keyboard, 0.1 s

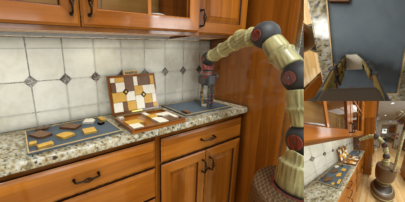R 341 318 1248, 0 100 1, -52 -1 86, 54. Base. Camera 351, 0 23 97, 100 2 0

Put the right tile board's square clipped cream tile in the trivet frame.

> r2 x5
